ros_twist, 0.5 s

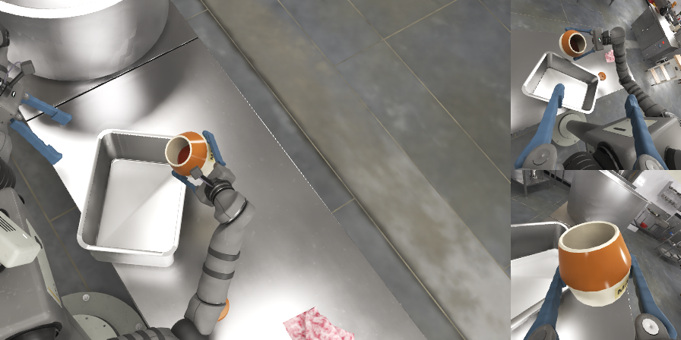R 530 170 261, -8 90 -42, 77 33 55, 119. L 232 220 472, 54 -51 -67, -33 -86 39, 124. Camera 274 -541 1772, 23 37 -90, 92 -39 8

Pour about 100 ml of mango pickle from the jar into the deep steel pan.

right_twist: {linear: {x: -0.030, y: 0.030, z: 0.000}, angular: {x: 0.07, y: -0.67, z: -0.01}}
right_gripper: {position: 0.109}
left_twist: {linear: {x: 0.000, y: 0.000, z: 0.000}, angular: {x: 0.00, y: 0.00, z: 0.00}}
left_gripper: {position: 0.124}
